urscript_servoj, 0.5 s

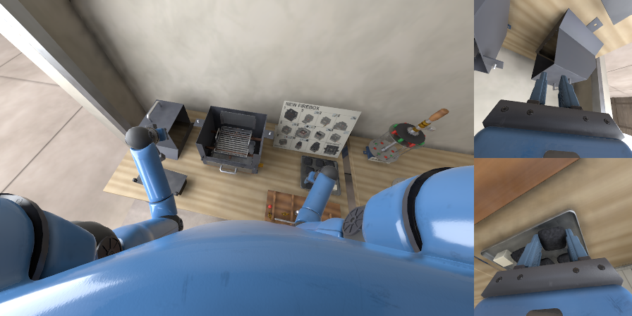R joints 39 -1 89 1 -78 -8, 378 -453 27, 14 -9 -99, 52 85 0, 48. L joints 13 7 125 2 -91 -2, 555 316 316, 63 11 -77, -17 99 0, 26. Torso joints 718. Base. Camera 95 -4 905, 48 -3 -88, -6 -100 0
servoj([0.6859, -0.0248, 1.5507, 0.0212, -1.3576, -0.1429]) # right
rq_move(124) # right
servoj([0.2234, 0.1166, 2.1755, 0.0329, -1.5952, -0.0380]) # left
rq_move(186) # left
set_torso([0.718])
set_base([0.000, 0.000, 0.0000])

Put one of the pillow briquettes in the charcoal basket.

servoj([0.6707, -0.0332, 1.6829, 0.0176, -1.4571, -0.1522]) # right
rq_move(136) # right
set_base([0.000, 0.000, -0.0002])
